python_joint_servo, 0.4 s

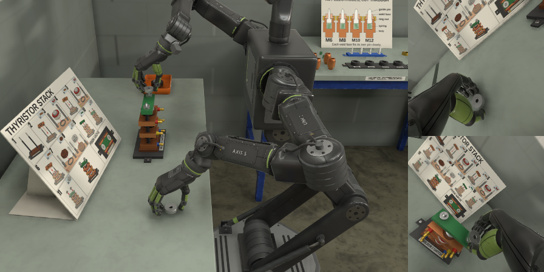R joints 119 26 -101 119 -104 79 -93, 432 -34 196, 1 -5 -100, 99 13 0, 25, tips 15 25 125, 21 66 125, 4 65 126, -12 59 122, -27 61 110. L joints 97 98 -117 138 41 -56 55, 343 358 18, 0 7 -100, -100 -1 0, 40, tips 15 -21 124, 21 -75 125, 4 -77 125, -12 -78 121, -27 -80 109. Torso joints 357. Base. Camera 290 1220 755, -3 -86 -51, -100 3 2
right.servo_j([2.081, 0.458, -1.770, 2.072, -1.811, 1.372, -1.627])
right.gripper.move(0.025)
right.move_thumb(0.015, 0.025, 0.125)
right.move_index(0.021, 0.066, 0.125)
right.move_middle(0.004, 0.065, 0.126)
right.move_ring(-0.012, 0.059, 0.122)
right.move_little(-0.027, 0.061, 0.110)
left.servo_j([1.694, 1.705, -2.043, 2.413, 0.719, -0.973, 0.964])
left.gripper.move(0.040)
left.move_thumb(0.015, -0.021, 0.124)
left.move_index(0.021, -0.075, 0.125)
left.move_middle(0.004, -0.077, 0.125)
left.move_ring(-0.012, -0.078, 0.121)
left.move_little(-0.027, -0.080, 0.109)
torso.move(0.357)
base.move(0.000, 0.000, 0.000)

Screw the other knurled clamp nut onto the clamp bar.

right.servo_j([2.102, 0.400, -1.770, 2.040, -1.766, 1.468, -1.489])
right.gripper.move(0.010)
right.move_thumb(0.019, 0.053, 0.116)
right.move_index(0.020, 0.045, 0.118)
right.move_middle(0.005, 0.058, 0.122)
right.move_ring(-0.012, 0.060, 0.122)
right.move_little(-0.028, 0.062, 0.110)
left.servo_j([1.695, 1.705, -2.042, 2.416, 0.719, -0.975, 0.964])
left.gripper.move(0.046)
left.move_thumb(0.015, -0.016, 0.124)
left.move_index(0.021, -0.078, 0.125)
left.move_middle(0.004, -0.078, 0.125)
